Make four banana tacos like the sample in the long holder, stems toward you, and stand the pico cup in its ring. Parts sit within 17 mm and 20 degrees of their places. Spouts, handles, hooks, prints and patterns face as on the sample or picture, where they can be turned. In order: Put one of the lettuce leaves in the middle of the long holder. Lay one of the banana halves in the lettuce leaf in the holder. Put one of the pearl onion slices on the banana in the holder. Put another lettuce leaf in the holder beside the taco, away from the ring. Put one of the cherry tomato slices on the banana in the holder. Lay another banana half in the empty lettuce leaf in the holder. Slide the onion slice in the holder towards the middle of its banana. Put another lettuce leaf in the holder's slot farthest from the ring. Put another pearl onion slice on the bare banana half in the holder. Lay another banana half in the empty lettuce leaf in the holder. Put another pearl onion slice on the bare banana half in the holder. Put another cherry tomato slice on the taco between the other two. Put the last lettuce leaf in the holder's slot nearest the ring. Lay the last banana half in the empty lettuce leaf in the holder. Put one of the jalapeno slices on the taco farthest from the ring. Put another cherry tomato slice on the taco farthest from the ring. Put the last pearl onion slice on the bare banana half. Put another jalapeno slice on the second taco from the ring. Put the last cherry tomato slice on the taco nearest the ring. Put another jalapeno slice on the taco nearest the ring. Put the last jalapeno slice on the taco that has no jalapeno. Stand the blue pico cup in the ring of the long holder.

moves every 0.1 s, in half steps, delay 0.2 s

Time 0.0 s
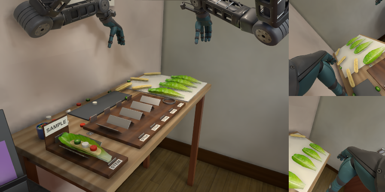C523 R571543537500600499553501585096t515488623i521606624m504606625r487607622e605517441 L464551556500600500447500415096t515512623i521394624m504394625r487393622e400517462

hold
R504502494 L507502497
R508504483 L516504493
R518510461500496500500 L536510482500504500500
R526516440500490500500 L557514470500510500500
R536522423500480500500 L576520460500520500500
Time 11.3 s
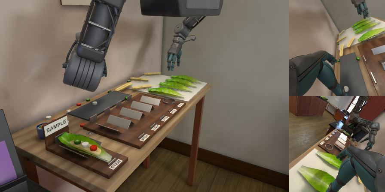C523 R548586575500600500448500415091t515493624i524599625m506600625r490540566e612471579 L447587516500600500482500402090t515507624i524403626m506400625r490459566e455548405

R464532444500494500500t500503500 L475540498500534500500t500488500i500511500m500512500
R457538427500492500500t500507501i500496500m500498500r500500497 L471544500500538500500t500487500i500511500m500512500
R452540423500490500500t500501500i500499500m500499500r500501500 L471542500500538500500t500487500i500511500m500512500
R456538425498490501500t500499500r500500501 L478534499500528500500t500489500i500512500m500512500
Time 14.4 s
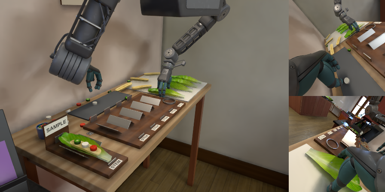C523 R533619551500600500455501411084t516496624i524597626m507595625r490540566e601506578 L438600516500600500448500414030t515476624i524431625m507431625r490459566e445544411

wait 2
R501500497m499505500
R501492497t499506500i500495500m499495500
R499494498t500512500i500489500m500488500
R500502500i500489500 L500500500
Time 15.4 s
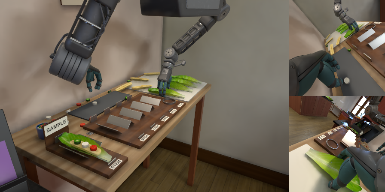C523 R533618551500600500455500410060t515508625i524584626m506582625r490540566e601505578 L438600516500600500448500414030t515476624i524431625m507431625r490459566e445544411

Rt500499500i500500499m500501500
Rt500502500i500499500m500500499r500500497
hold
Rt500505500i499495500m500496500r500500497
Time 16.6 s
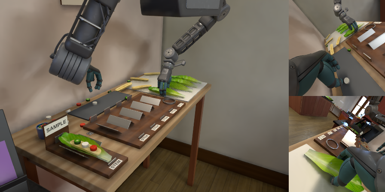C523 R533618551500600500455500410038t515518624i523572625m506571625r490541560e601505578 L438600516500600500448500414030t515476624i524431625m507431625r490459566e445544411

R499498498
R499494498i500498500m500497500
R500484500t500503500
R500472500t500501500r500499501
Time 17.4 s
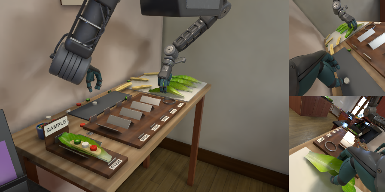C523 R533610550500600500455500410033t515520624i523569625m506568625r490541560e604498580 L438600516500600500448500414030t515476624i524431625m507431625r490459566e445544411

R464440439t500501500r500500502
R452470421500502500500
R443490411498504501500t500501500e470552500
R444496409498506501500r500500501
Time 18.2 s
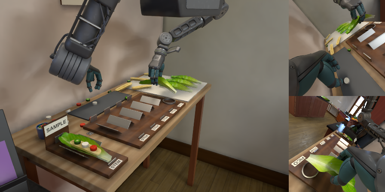C523 R516595523500600500453500412035t515519624i523570625m506568625r490541564e596509579 L438600516500600500448500414030t515476624i524431625m507431625r490459566e445544411

R444500409t500501500
R445500411500504500500
R448498418500504500500
R457500427
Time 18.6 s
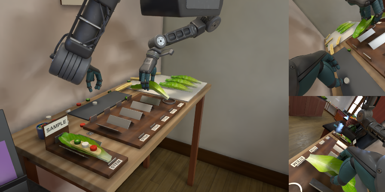C523 R504595504500600500450500413035t515519624i523570625m506568625r490541564e585526572 L438600516500600500448500414030t515476624i524431625m507431625r490459566e445544411

R469500446498502501500
R481500467
R492500486
hold
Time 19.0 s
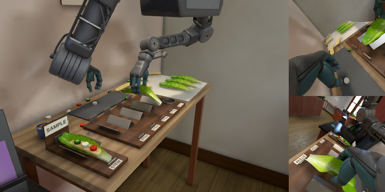C523 R496595491500600500448500415035t515519624i523570625m506568625r490541564e577535565 L438600516500600500448500414030t515476624i524431625m507431625r490459566e445544411

hold
hold
hold
R500508500
R500520500
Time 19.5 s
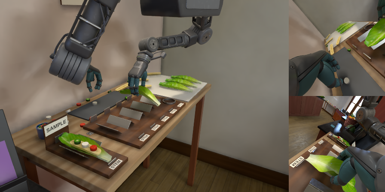C523 R495595490500600500448500415035t515519624i523570625m506568625r490541564e577536564 L438600516500600500448500414030t515476624i524431625m507431625r490459566e445544411

R503538501
R503552501
R504556500
R504550500
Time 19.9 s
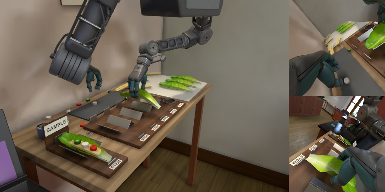C523 R495602490500600499448500415035t515519624i523570625m506568625r490541564e577537563 L438600516500600500448500414030t515476624i524431625m507431625r490459566e445544411

R503540501
R501530502
R500524500
R500520500
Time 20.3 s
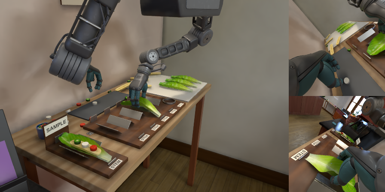C523 R496611490500600499448500415035t515519624i523570625m506568625r490541564e577538561 L438600516500600500448500414030t515476624i524431625m507431625r490459566e445544411

R500512500t500501500m500499500
R500506500t500499500i500501500m500501500
R500500500t500496500i500504500m500504500
R501496502t500494500i500506500m500506500
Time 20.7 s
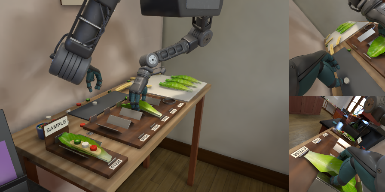C523 R496614490500600499448500415035t515519624i523570625m506568625r490541564e576539561 L438600516500600500448500414030t515476624i524431625m507431625r490459566e445544411

R502492504t500485500i500514500m500517500r500500501
R502490505t500484499m500514500
R504490505502500499500t500484499
R504488505t500486499
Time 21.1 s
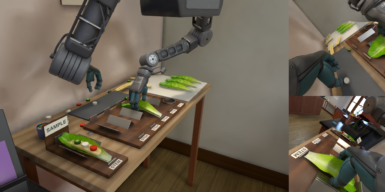C523 R496612490500600499448499415055t515512625i523582625m506583626r490541565e577538561 L438600516500600500448500414030t515476624i524431625m507431625r490459566e445544411

R502480504t500488499i500501500
R502474504t500493500r500499501
R500472500t500506501
R501468502t500508501i500495500m500495500
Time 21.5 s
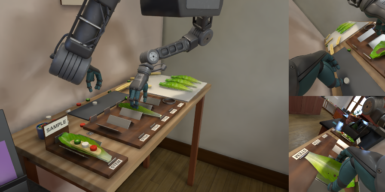C523 R496608491500600500448500415071t515499623i523585625m506585625r490541566e578537562 L438600516500600500448500414030t515476624i524431625m507431625r490459566e445544411

R500454515t500514500
R500442535500498500500t500512500i500495500m500495500
R502454563500488500500t500505500i500499500m500499500
R503476586500476500500t500502500i500496500m500496499r500500499
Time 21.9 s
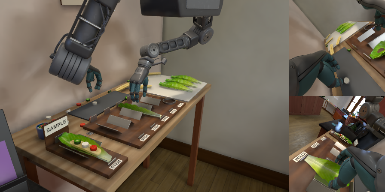C523 R496599494500600500448500414054t515512624i523580625m506581625r490540566e579534566 L438600516500600500448500414030t515476624i524431625m507431625r490459566e445544411

R501494596500468500500t500503500i500497500m500497500r500501500
R501502596500466500500i500499500m500498500r500500499
R502506593500464500500i501500500m500499500r500500501
R502506593500464500500t500503500i500498500m500498500r500500499
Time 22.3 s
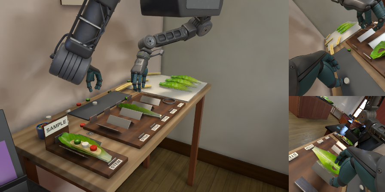C523 R497596512500600500467500406047t515515624i523577625m506578625r490540566e578524576 L438600516500600500448500414030t515476624i524431625m507431625r490459566e445544411

R502506593500464500500t499500500i500499500m500499500r500500501
R502506593500464500500t500499500
R502506593502462499500t500499500i500501500m500501500
R500506594502462499500
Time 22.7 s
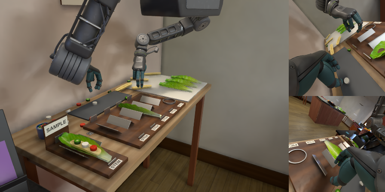C523 R498597532500600500492500400045t515517624i524576625m506577625r490540566e576519580 L438600516500600500448500414030t515476624i524431625m507431625r490459566e445544411

R500506594502464499500
R502508593500464500500r500500499
R502508593500464500500
R502506593502464499500
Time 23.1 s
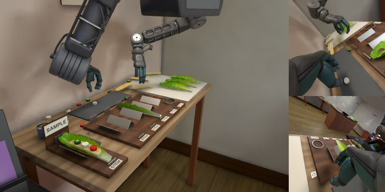C523 R498599551500600500518500402046t515516624i524577625m506577625r490540567e571517583 L438600516500600500448500414030t515476624i524431625m507431625r490459566e445544411

R502504589502470499500
R503504580502478499500
R502504558
R501504537502496499500
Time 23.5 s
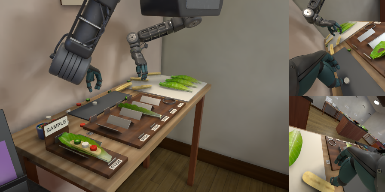C523 R499599570500600499538500408046t515516624i524577625m506577625r490540566e566515584 L438600516500600500448500414030t515476624i524431625m507431625r490459566e445544411

R501502517
R501500506
R500500500500500500500
R500500500
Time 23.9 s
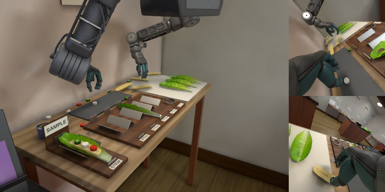C523 R499600575500600500540500408046t515516624i524577625m506577625r490540566e564515584 L438600516500600500448500414030t515476624i524431625m507431625r490459566e445544411

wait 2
L511500495t500495500i500505500m500505500
L526500489
L549502478t500499500i499500500m499500500
L570500471t500495499i500502499m499502499r500500498
L587502464t500501500i500499500m499500500r500500499
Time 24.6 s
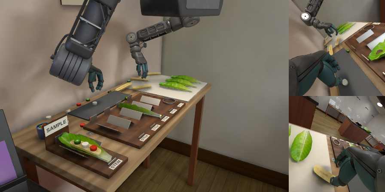C523 R499600575500600500540500408046t515516624i524577625m506577625r490540566e564515584 L443600514500600500448500414022t515472624i524435625m507435625r490459566e447545408

L596502460t500496499i500503500m500503500r500500499
L600502458t500496499i500503500m500503500r500500497
L600500458e550504454
L600500460r500500497
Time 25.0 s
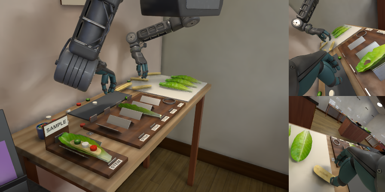C523 R499600575500600500540500408046t515516624i524577625m506577625r490540566e564515584 L462600505500600500448500414018t515469624i523436625m506436625r490459565e454546397

L598500461t500503501i500499500m500498500r500500503
L592500461
L580500464
L558500474r500500501
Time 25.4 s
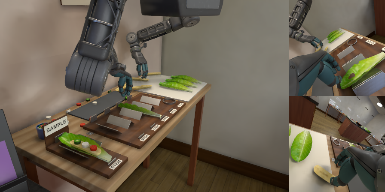C523 R499600575500600500540500408046t515516624i524577625m506577625r490540566e564515584 L482600497500600500448500414018t515469624i524437625m506436625r490460565e464546389

L537500484
L517500495
hold
hold
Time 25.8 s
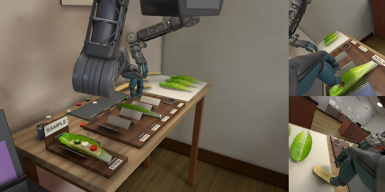C523 R499600575500600500540500408046t515516624i524577625m506577625r490540566e564515584 L492600493500600500448500415019t515470624i524436625m506435625r490459566e468545385

hold
hold
L497514497
L496526495
L495540494
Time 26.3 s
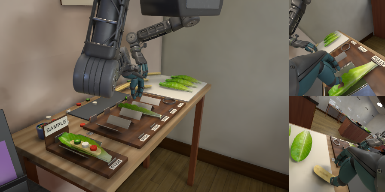C523 R499600575500600500540500408046t515516624i524577625m506577625r490540566e564515584 L491601493500600500448500415019t515470624i524436625m506435625r490459566e468545385

L497544493
L497538493
L497528493
L497522493
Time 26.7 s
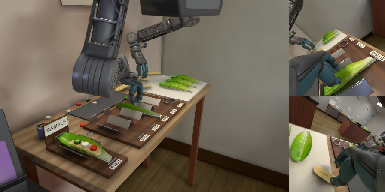C523 R499600575500600500540500408046t515516624i524577625m506577625r490540566e564515584 L490609492500600500448500414019t515470624i524436625m506435625r490459566e468545385

L497520493
L499516498
L502512504
L503510507
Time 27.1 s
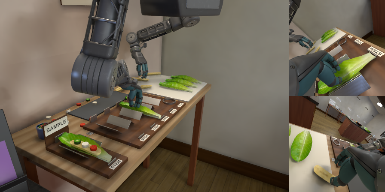C523 R499600575500600500540500408046t515516624i524577625m506577625r490540566e564515584 L490613491500600500448500414018t515469624i524436625m506435625r490459566e468545385

L503506507t500502501
L505500506t500503501
L505494506
L502482505e509502500
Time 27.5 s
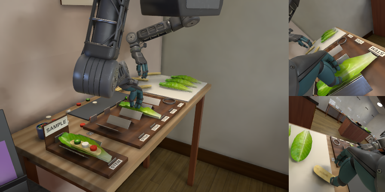C523 R499600575500600500540500408046t515516624i524577625m506577625r490540566e564515584 L491614492500600500448500414020t515471625i524436625m506436625r490459566e468546386

L499468503
L499454498t500499500
L499444498
L500450500
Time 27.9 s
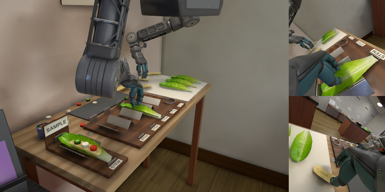C523 R499600575500600500540500408046t515516624i524577625m506577625r490540566e564515584 L491608493500600500448500415021t515472625i524436625m506436625r490459566e469546385

L500464500
L500482500
hold
hold
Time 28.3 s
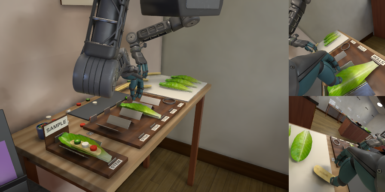C523 R499600575500600500540500408046t515516624i524577625m506577625r490540566e564515584 L491600493500600500448500415020t515471625i524436625m506436625r490459566e468545384

L500500500
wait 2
L501510497
L503524492
L505540487
L507550482
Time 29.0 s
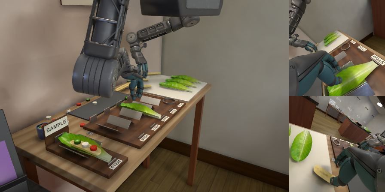C523 R499600575500600500540500408046t515516624i524577625m506577625r490540566e564515584 L491603492500600500448500414020t515471625i524436625m506436625r490459566e468545384

L506548484
L504538489
L502528495
L502522499
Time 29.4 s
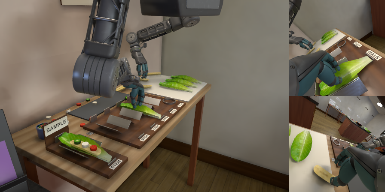C523 R499600575500600500540500408046t515516624i524577625m506577625r490540566e564515584 L492612489500600500448500415020t515471625i524436625m506436625r490459566e469544383

L503516503t500502500
L504512505i500499501
L505510506t499506501m501500501
L506508508t499506501
